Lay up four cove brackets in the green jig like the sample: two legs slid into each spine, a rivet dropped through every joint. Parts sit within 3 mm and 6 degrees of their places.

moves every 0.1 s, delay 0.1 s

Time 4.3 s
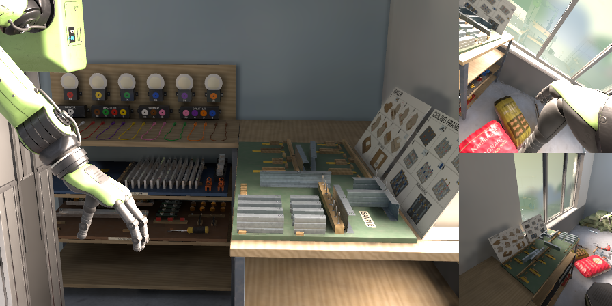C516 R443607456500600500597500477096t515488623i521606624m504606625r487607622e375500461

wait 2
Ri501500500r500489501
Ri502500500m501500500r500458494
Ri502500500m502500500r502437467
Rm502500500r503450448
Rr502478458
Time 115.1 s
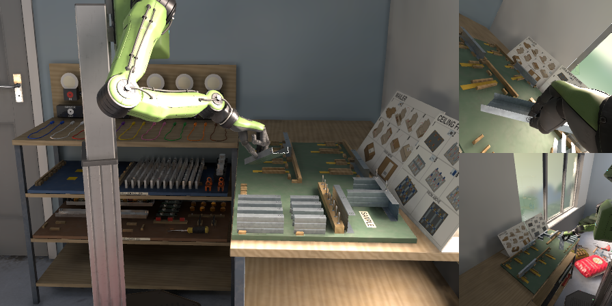C516 R520616620526596501593474527000t514540624i523550625m505552625r490543555e427563568

R495495489485489500500
R495495489485489500500
R495495489485489500500
R495495490485488500500
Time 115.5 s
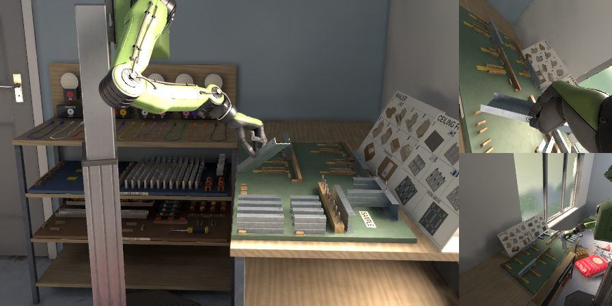C516 R517613614528594482585484550000t514540624i523550625m505552625r490543555e430555561

R494494490485488501500
R495494489485489501500
R495495489484489501500
R496495490484489501500
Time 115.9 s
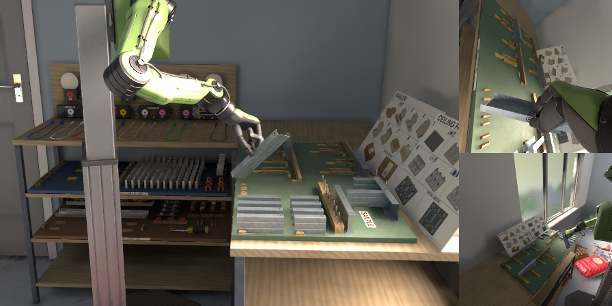C516 R515611608532589466575499566000t514540624i523550625m505552625r490543555e435547555

R495495489485489501500
R495495489485489502500
R496495489484489502500
R496495488484490502500
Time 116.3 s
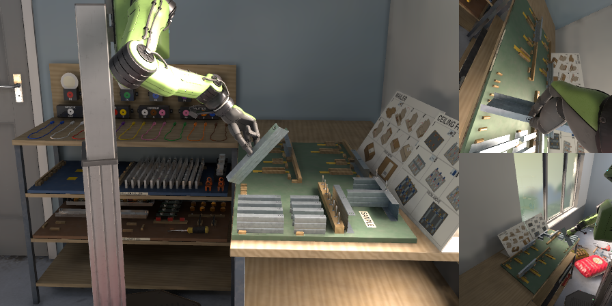C516 R513608603537580452562517576000t514540624i523550625m505552625r490543555e440541552

R496495488484490502500
R496495489484489502500
R496495488484489502500
R496495487484490503500
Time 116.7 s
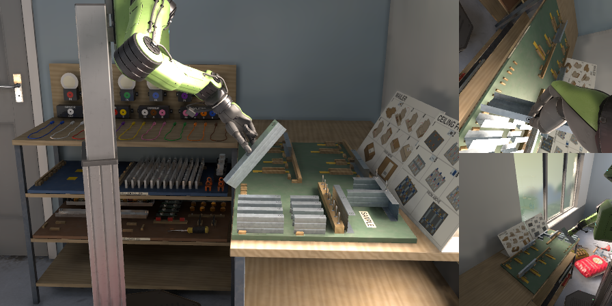C516 R512606597543568441549537579000t514540624i523550625m505552625r490543555e443536550

R497495487485490503500
R497495487485490503500
R497496487484490503500
R498496487484490503500
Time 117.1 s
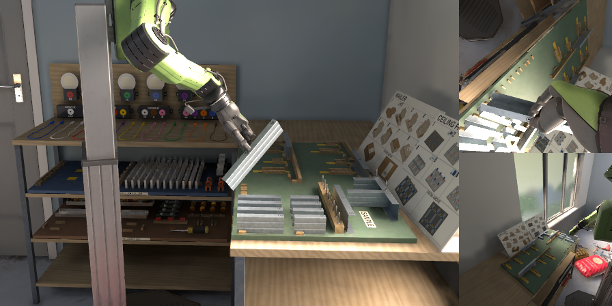C516 R511604591550556434535557574000t514540624i523550625m505552625r490543555e448530548

R498497487485489504500
R498497487485489504500
R499498488485489504500
R499499488485489505500
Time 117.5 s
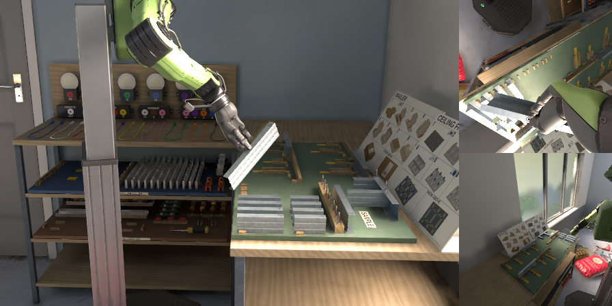C516 R511602586558544431519575564000t514540624i523550625m505552625r490543555e451528547

R499500488486488505500
R500500489487488505500
R501501490487488505500
R501503490487487506500
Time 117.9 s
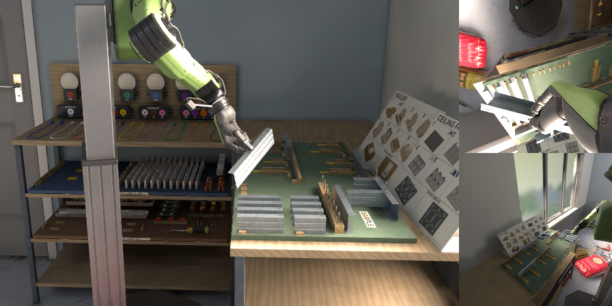C516 R511602581568534435502587549000t514540624i523550625m505552625r490543555e453525547

R501505491488487506500
R501505493489486506500
R501506494490485506500t504523490i497486494m501490494
R502507495491485507500
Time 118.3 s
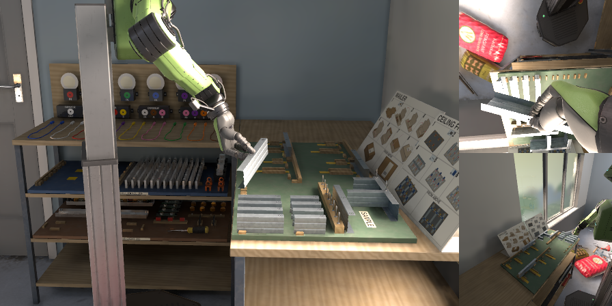C516 R512604578577530444486594531000t514540624i523550625m505552625r490543555e452525547

R502508496492485507500
R502509497492484506500m498492496
R501510498492484506500
R500509498494485506500
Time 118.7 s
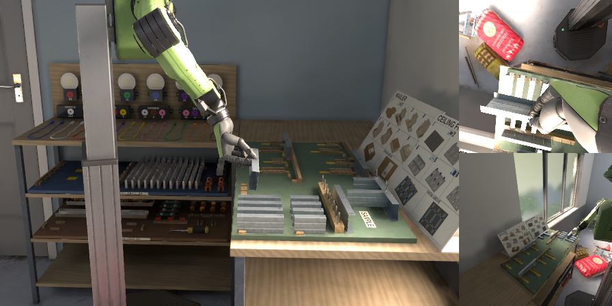C516 R513608576586532460471595514000t515540624i523550625m507552625r490543555e455522547

R500506499496490504500
hold
R500500501
hold
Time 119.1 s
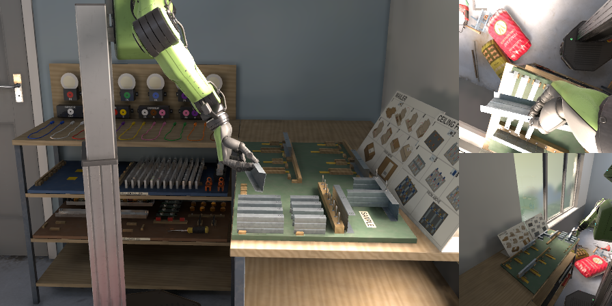C516 R514610576588535469465594506000t514540624i523550625m507552625r490543555e455522547

hold
hold
R501504500498493503500m499491495
R501509500496486505500
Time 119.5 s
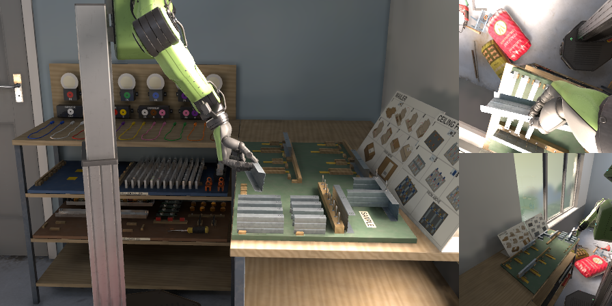C516 R513610576589535470465593505000t514540624i523550625m507552625r490543555e455521547

R501511500495483505500
R500510500495484505500
R500508500496486504500
R501506500498490503500
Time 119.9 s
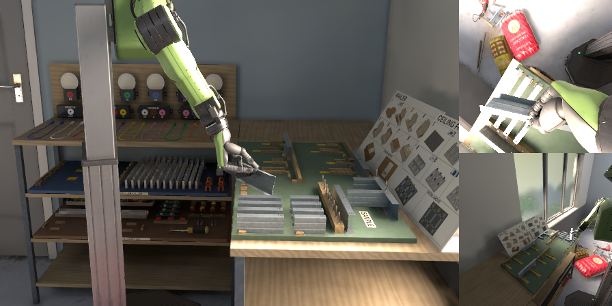C516 R514614577591541489458590489000t515540624i523550625m507552625r490543555e456520547

R501503500499495502500
hold
hold
hold
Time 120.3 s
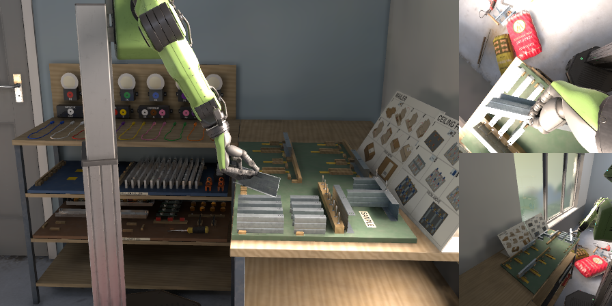C516 R514616577590543494457589485000t515540624i523550625m507552625r490543555e458519547

hold
B500500509
B500500526
R501499502 B500500544
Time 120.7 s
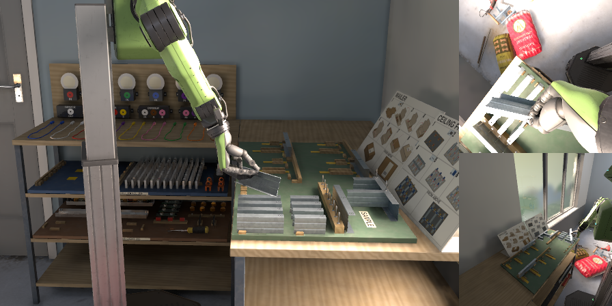C516 R515616579590543496457589485000t515540624i523550625m507552625r490543555e459519547

R502499502500499500500t505523490 B500500557
B500500563
B500500563
B500500557
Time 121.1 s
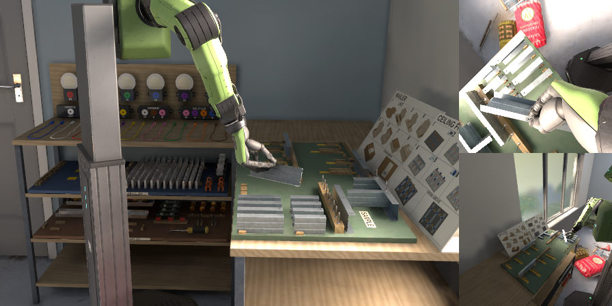C516 R530616598590543512461589477000t515540624i523550625m507552625r490543555e477519555

B500500545
B500500529
hold
R498500499500500500500
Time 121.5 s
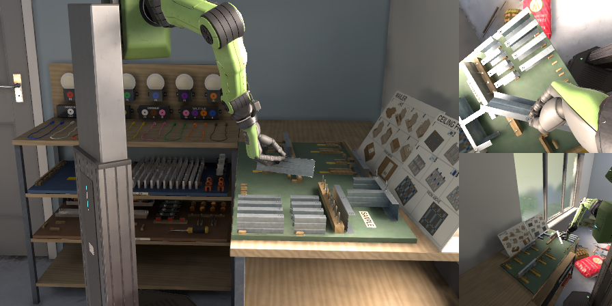C516 R537616611588543522464589473000t515540624i523550625m507552625r490543555e493518565

hold
hold
hold
hold
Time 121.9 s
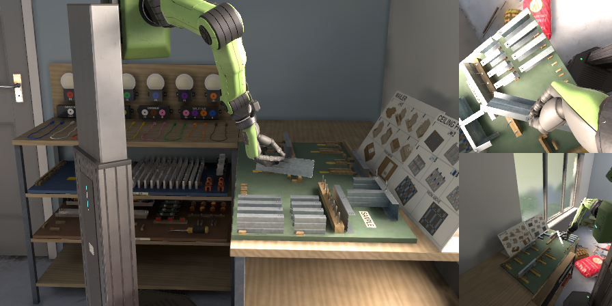C516 R536616611588543522464589473000t515540624i523550625m507552625r490543555e492519565

hold
hold
hold
hold
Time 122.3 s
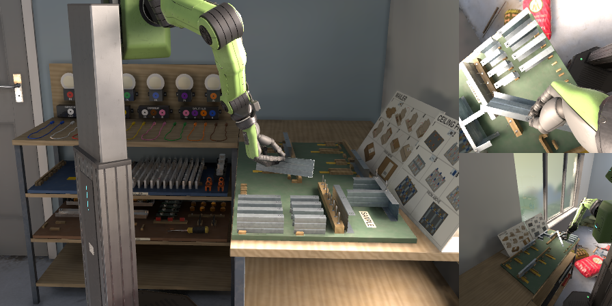C516 R536616611588543522464589473000t515540624i523550625m507552625r490543555e492519565

hold
R501503501502500500500
R502507501505500501500
R503511500508500502500
R503514499510499502500
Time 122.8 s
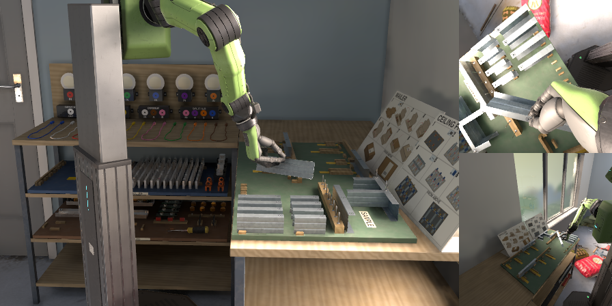C516 R537617611587542524463590476000t515540624i523550625m507552625r490543555e490520564

R502516497510499500500
R500518496509499498500
R498520496508499496500
R497520497507499495500
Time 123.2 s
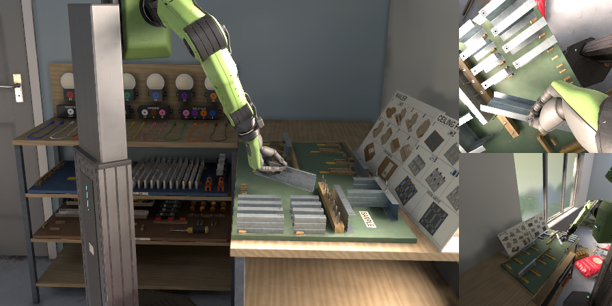C516 R538624610587539531463592488000t515540624i523550625m507552625r490543555e480527562

R497518498505499496500
R498515499504500496500
R499512500503500497500
R499510500502500498500
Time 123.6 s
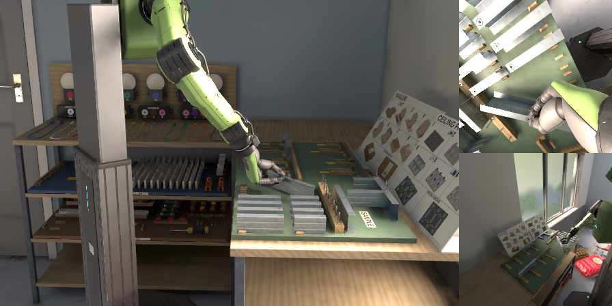C516 R537632609589530534469595496000t515540624i523550625m507552625r490543555e465541562

R498508500501500498500
R498507500501500498500
R499504500
Rt505524489i497488494m498491495
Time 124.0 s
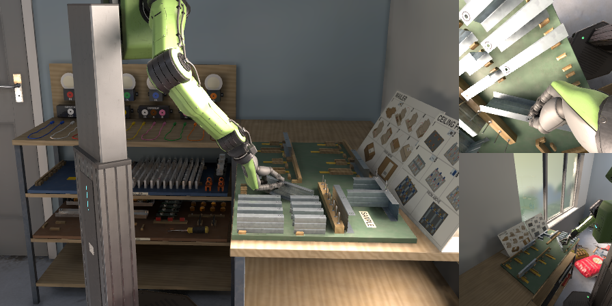C516 R536635609590526535473596498000t515540624i523550625m507552624r490543555e459546565

hold
hold
hold
Ri497490496m499492496
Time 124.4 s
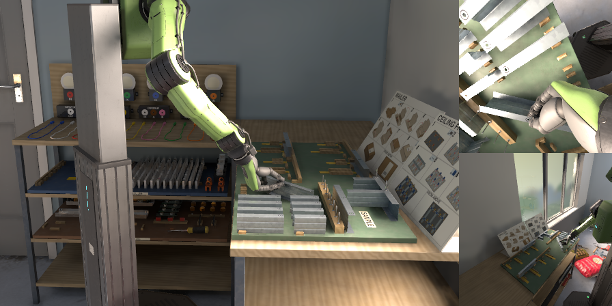C516 R536635609590526535473596499000t515539624i524549625m506551624r490543555e459547565

hold
hold
R501500500
hold
hold
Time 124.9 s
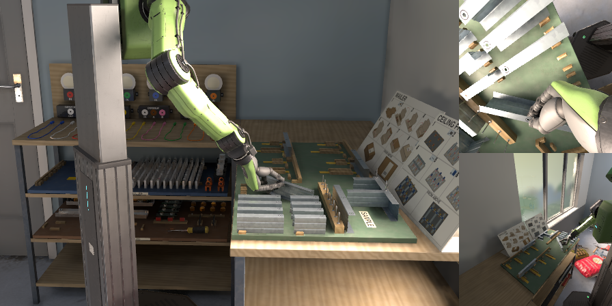C516 R536635609590526535473596499000t515539624i524549625m506551624r490543555e459547565

hold
Rt505523490m499492496
Rt502510496i498496498m500497498
Rt500499500i500501500m500501500
Rt500498500i500502500m500502500
Rt500497500i500503500m500503500
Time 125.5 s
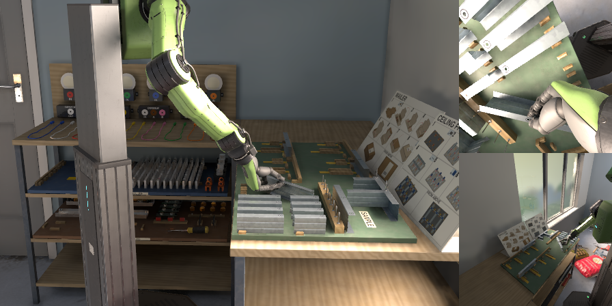C516 R537635610590526535473596499000t515538624i524550625m507552624r490543555e459547565

Rt500497500i500504500m500504500
Rt500494500i500510500m500507500r500499503
Rt500496500m500506501r500499505
Rt500499500r500499506
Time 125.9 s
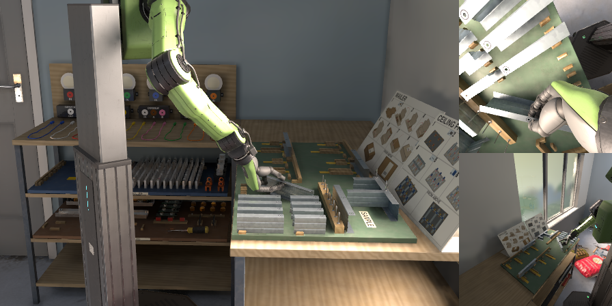C516 R537635609590526535473596499007t515534624i524555625m507557624r490543556e459547565

Rr500499505
Rm500501500r500499505
R497500498500500501500i499501500r500498504
R495500495500500502500r500499503
